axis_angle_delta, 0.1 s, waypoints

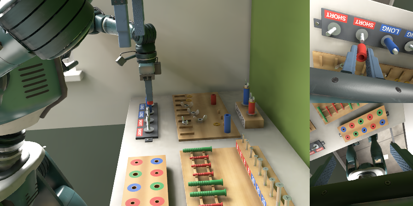R 349 -50 1229, 0 0 -100, 0 -100 0, 110. L 281 357 953, 0 0 -100, -17 98 0, 19. Base. Camera 512 -681 1333, -19 92 -36, 98 18 -7

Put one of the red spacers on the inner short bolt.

right position: 0.0 0.0 0.0
left position: -0.6 -0.1 -0.4; rotation: -0.39 -0.02 0.92 0.6; gripper: 0.0
